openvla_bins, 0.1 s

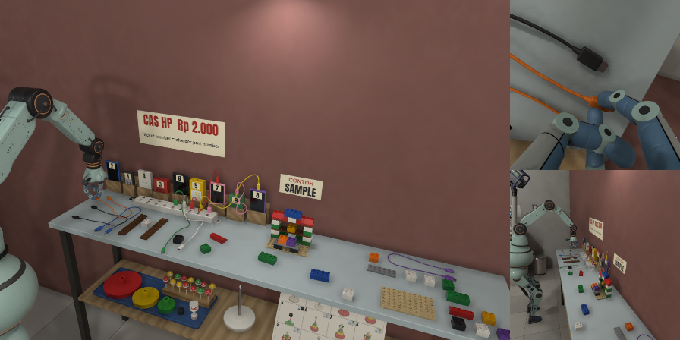R -717 119 1663, -9 90 43, -83 -31 47, 18, tips 0 27 100, 12 5 148, -9 5 147. Base. Camera 829, 4 -92 -39

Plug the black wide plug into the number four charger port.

127 124 122 128 128 128 6 128 128 128 128 128 128 128 128 128 128 128 128
